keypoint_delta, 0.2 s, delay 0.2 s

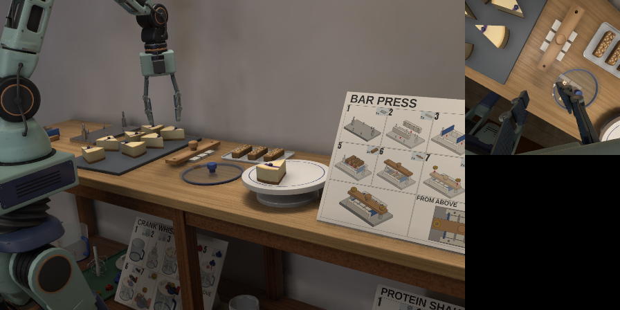R -226 370 1643, 1 100 -1, 98 -1 19, 64. Base. Camera 538, -2 29 96, 100 8 0

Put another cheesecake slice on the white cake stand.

R421500584503500482491502520 B500500500
